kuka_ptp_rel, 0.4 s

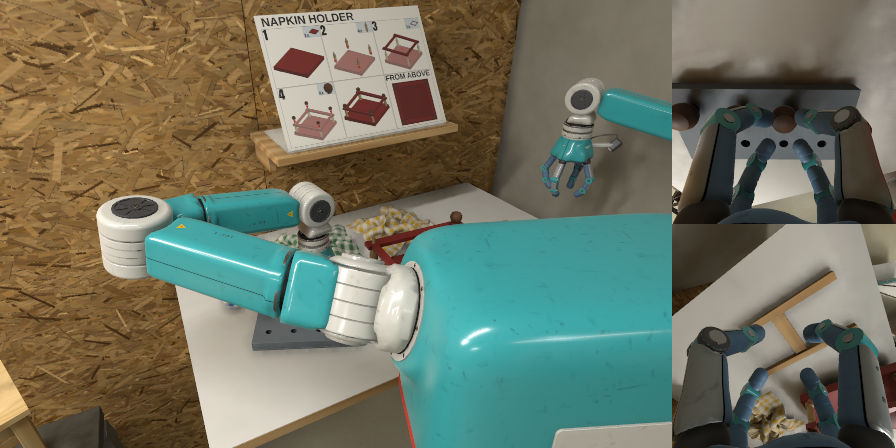R joints 90 58 -64 85 98 -102 -77, 519 -256 173, 0 0 -100, -58 82 0, 51, tips 0 -32 123, 32 0 123, 0 32 123, -32 0 123. L joints 63 94 -60 140 -84 81 15, 301 337 59, -2 0 -100, 69 -72 -1, 30, tips 0 22 121, 21 0 121, 0 -21 121, -21 0 121. Torso joints 375. Base. Camera -369 307 603, 87 -2 -49, -4 -100 -4

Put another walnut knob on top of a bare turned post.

R: GRIP(50.4)
L: PTP_REL {A1 -0.46, A2 -0.86, A3 -3.17, A4 0.07, A5 -3.21, A6 -1.99, A7 0.65}
L: GRIP(40.0)
